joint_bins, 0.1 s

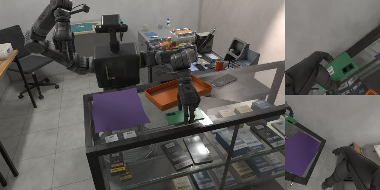R joints 156 36 -88 81 -77 104 -133, 457 -183 244, 0 0 -100, 100 0 0, 96, tips 15 -12 123, 23 106 124, 6 106 125, -10 40 66, -21 39 60. L joints 127 34 -98 62 86 -74 33, 694 260 30, 0 0 -100, -100 -7 0, 70, tips 15 -5 124, 24 -89 125, 6 -89 125, -10 -43 56, -22 -41 51. Torso joints 160. Base. Camera 1370 20 586, -84 9 -54, 13 99 -5

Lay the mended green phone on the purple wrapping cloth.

128 128 128 128 128 128 128 255 128 128 128 128 128 128 128 128 128 128 128 128 128 128 128 133 124 126 120 133 125 123 145 128 128 128 128 128 128 128 128 128 128 128 128 128 128 128 128 128 128 128
